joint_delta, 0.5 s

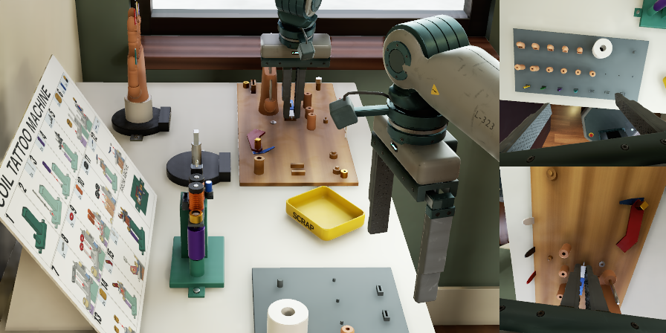R joints 54 74 -78 115 65 -83 -32, 444 -492 30, -5 -18 -98, 97 -24 0, 9. L joints 73 42 -73 118 81 -101 73, 527 195 178, 0 0 -100, 0 -100 0, 128. Torso joints 754. Base. Camera 914 925 767, -23 -83 -50, -97 25 1

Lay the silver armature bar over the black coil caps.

R518469512526508452542497 B500500500
